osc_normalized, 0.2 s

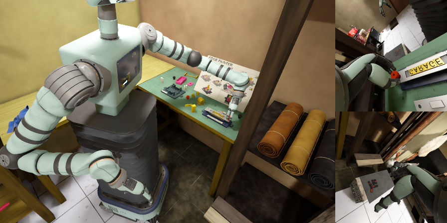R 242 -321 65, 0 0 -100, 100 0 0, 81, tips 13 -10 103, 18 89 104, 3 90 105. L 541 244 60, 0 0 -100, 9 100 0, 23, tips 13 -21 104, 21 -57 106, 5 -57 106. Base. Camera 439 -581 725, -23 73 -64, 95 30 0

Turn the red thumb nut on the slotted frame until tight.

[0.000, 0.000, 0.000, 0.000, 0.000, 0.000, -1.00, 0.000, 0.000, 0.000, 0.000, 0.000, 0.000, 0.000, 0.000, 0.000, 0.004, 0.003, -0.002, 0.006, 0.004, 0.623, 0.22, 0.000, 0.000, 0.000, 0.000, 0.000, 0.000, 0.000, -0.010, 0.000, 0.000, 0.000, 0.000]
